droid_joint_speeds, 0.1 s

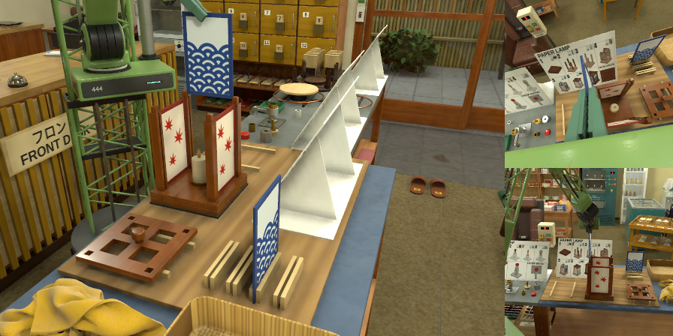R joints 0 19 123 -85 -29 -125, 782 115 439, 57 48 -67, 64 -76 0, 3. Torso joints 737. Base. Camera 1764 -292 566, -79 43 -43, 47 88 1

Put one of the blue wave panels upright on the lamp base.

[0.00, 0.03, 0.02, 0.08, -0.01, -0.09, 1.00, 0.000, 0.000, 0.000, 0.00]
